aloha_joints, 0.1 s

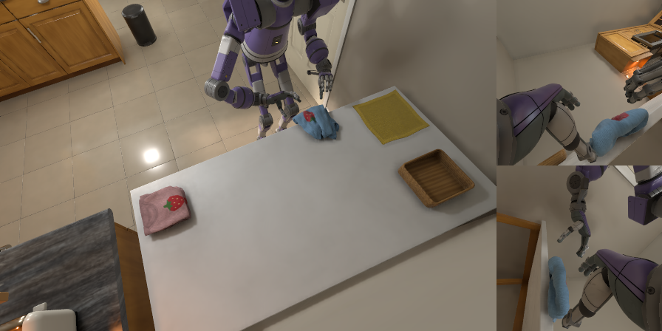R joints 67 46 -124 106 -105 -79 77, 346 -63 828, 98 19 -5, -13 82 56, 88, tips 15 -5 124, 21 99 125, 4 98 126, -13 99 122. L joints -11 13 -2 118 147 -32 -138, 364 104 867, 80 -45 -40, -34 20 -92, 88, tips 15 5 125, 22 -98 126, 4 -99 125, -13 -99 122. Torso joints 423. Base. Camera 1088 -532 1833, -46 11 -88, 39 92 -9
[-0.191, 0.230, -0.043, 2.067, 2.569, -0.556, -2.413, 0.92, 0.015, 0.005, 0.125, 0.022, -0.098, 0.126, 0.004, -0.099, 0.125, -0.013, -0.099, 0.122, 1.166, 0.795, -2.156, 1.853, -1.839, -1.379, 1.344, 0.92, 0.015, -0.005, 0.124, 0.021, 0.099, 0.125, 0.004, 0.098, 0.126, -0.013, 0.099, 0.122, 0.423, 0.000, 0.000, 0.000]

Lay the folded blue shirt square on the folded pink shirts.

[-0.196, 0.164, -0.039, 2.029, 2.574, -0.612, -2.459, 0.92, 0.015, 0.005, 0.125, 0.022, -0.098, 0.126, 0.004, -0.099, 0.125, -0.013, -0.099, 0.122, 1.140, 0.766, -2.146, 1.805, -1.853, -1.471, 1.492, 0.92, 0.015, -0.004, 0.124, 0.021, 0.098, 0.125, 0.004, 0.099, 0.126, -0.013, 0.098, 0.122, 0.423, 0.000, 0.000, 0.000]
